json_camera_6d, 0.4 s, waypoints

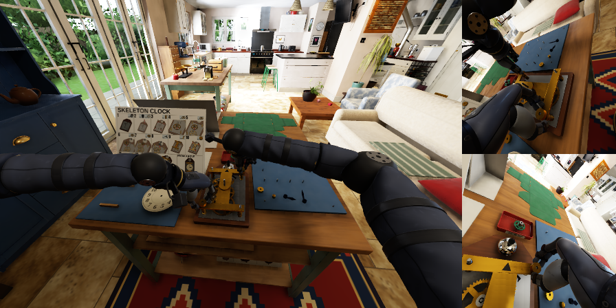R 46 59 632, 0 80 60, 47 -53 71, 16, tips 14 30 124, 24 62 125, 6 61 125, -10 42 56, -22 42 51. L -93 157 502, -1 81 59, -76 38 -53, 28, tips 15 -25 124, 24 -68 126, 7 -68 126, -10 -40 66, -22 -39 59. Base. Camera 509, 0 -80 -60
{"right": {"position": [0.046, 0.059, 0.632], "rotation": [-0.884, -0.283, 0.371, 0.467, -0.533, 0.706], "gripper": 0.016, "thumb": [0.014, 0.030, 0.124], "index": [0.024, 0.062, 0.125], "middle": [0.006, 0.061, 0.125], "ring": [-0.010, 0.042, 0.056], "little": [-0.022, 0.042, 0.051]}, "left": {"position": [-0.093, 0.157, 0.502], "rotation": [0.649, 0.454, -0.611, -0.761, 0.378, -0.527], "gripper": 0.028, "thumb": [0.015, -0.025, 0.124], "index": [0.024, -0.068, 0.126], "middle": [0.007, -0.068, 0.126], "ring": [-0.010, -0.040, 0.066], "little": [-0.022, -0.039, 0.059]}, "base": [0.000, 0.000, 0.000]}

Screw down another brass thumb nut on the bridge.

{"right": {"position": [0.044, 0.059, 0.633], "rotation": [-0.333, -0.564, 0.756, 0.943, -0.205, 0.262], "gripper": 0.002, "thumb": [0.019, 0.048, 0.119], "index": [0.023, 0.053, 0.122], "middle": [0.006, 0.055, 0.122], "ring": [-0.010, 0.043, 0.055], "little": [-0.021, 0.042, 0.050]}, "left": {"position": [-0.093, 0.156, 0.503], "rotation": [0.992, 0.080, -0.094, -0.123, 0.587, -0.800], "gripper": 0.028, "thumb": [0.015, -0.025, 0.124], "index": [0.024, -0.068, 0.126], "middle": [0.007, -0.068, 0.126], "ring": [-0.010, -0.040, 0.066], "little": [-0.022, -0.039, 0.059]}, "base": [0.000, 0.000, 0.000]}
